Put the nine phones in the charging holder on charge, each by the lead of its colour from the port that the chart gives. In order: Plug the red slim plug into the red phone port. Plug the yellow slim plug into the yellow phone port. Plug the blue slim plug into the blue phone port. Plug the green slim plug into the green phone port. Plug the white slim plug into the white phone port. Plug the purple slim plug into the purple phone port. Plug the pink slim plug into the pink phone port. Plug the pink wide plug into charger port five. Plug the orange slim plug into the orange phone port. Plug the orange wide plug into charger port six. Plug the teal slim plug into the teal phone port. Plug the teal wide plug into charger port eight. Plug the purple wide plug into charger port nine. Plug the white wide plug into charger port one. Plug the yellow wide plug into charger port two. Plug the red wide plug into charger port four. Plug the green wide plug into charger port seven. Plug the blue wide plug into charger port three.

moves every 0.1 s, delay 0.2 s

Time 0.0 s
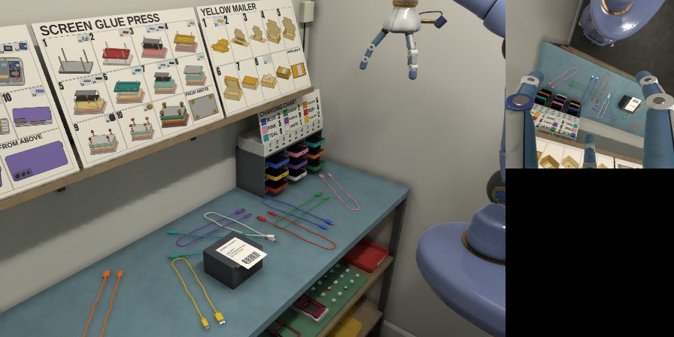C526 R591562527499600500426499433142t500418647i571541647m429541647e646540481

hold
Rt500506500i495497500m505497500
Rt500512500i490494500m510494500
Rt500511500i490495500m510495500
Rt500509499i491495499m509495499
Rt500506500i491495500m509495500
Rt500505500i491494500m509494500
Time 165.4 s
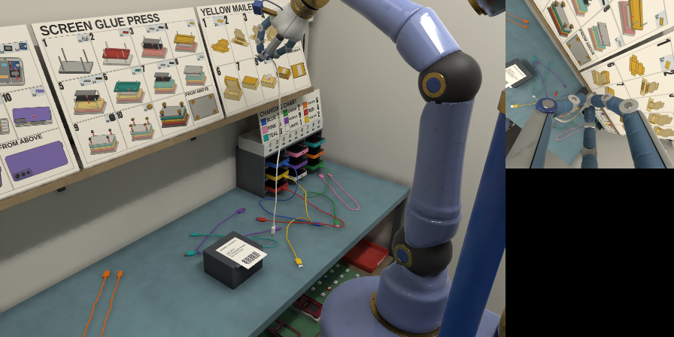C526 R506549511449572547531465588010t500485646i509506644m488506646e580544424

R523500502498500498500
R524500502498500497500
R525500501497500497500
R524501502497500497500t500505499i500499500m504495498
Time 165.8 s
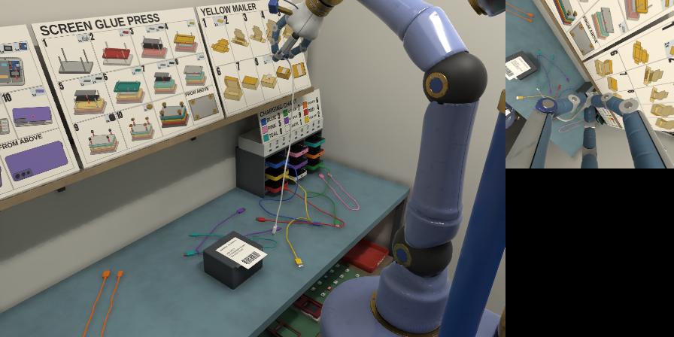C526 R516549512451575544530467589010t500485646i509506644m488506646e581544422

R525501502498500497500t500504499
R524500501498500497500
R523500501497500497500
R522501502497500497500i500501500
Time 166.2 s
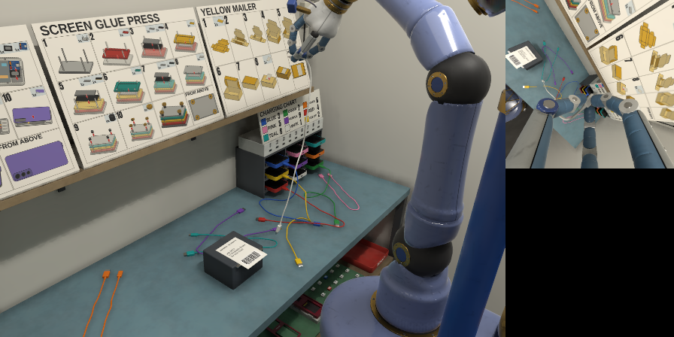C526 R527550512454578542529469591010t500486646i509505644m488507647e582544422

R519501502498500498500
R515500501499500498500
R511500501499500498500
R508502501
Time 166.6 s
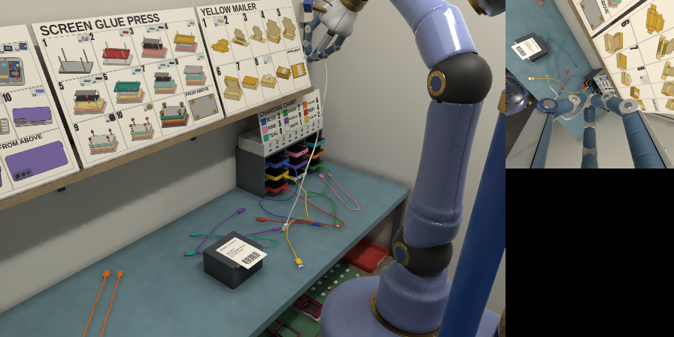C526 R537550513457581539527471592010t500486646i509506644m488507647e583544422

R505509501
R503517502
R504527504
R506533507t500504498i500499500m505495497
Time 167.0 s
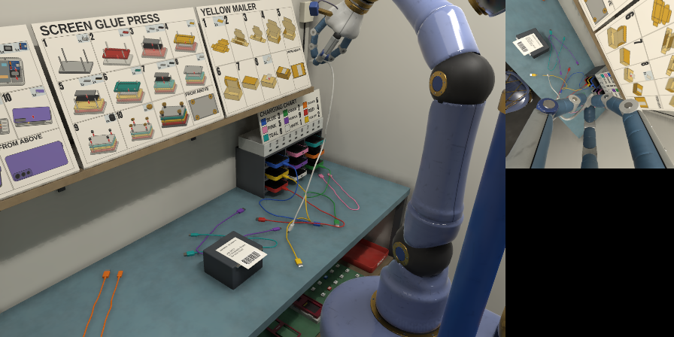C526 R539554513457582539527471592010t500486646i509506644m488507647e584544420

R511532512t500506497i498498499m507494496
R516529518t500507497i497498498m508493495
R519525522i496498497m509492494
R520522524t500508496i496498497m509491493
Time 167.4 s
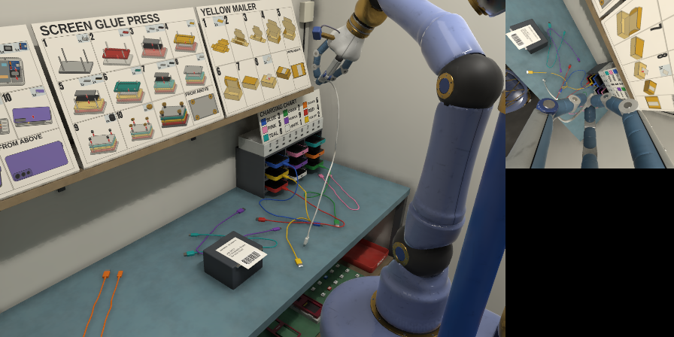C526 R543568519457582539527471592008t500486646i508504643m489507646e585544418

R520523525t500507497i498499500m507491495
R519523526500500500500t500504498i504502503m502493498
R517524525t500505498i503502502m503492497
R515526525t500506497i501500500m505491496
